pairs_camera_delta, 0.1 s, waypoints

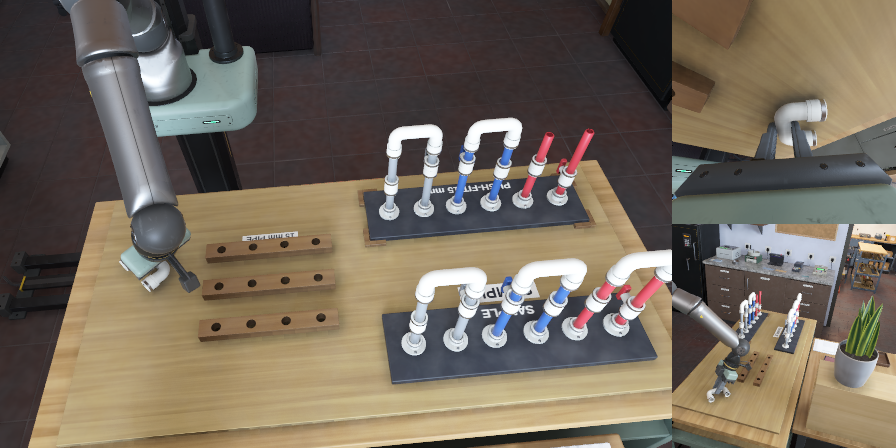R -341 65 931, -35 27 90, -65 62 -44, 20. Base. Camera 803, -4 -60 -80

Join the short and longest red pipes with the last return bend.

position x=+7 y=-22 z=-26 rotation rx=-0.5 ry=+0.2 rz=-0.4 grip=-20 | base forward=+0 left=+0 turn_left=+0.0
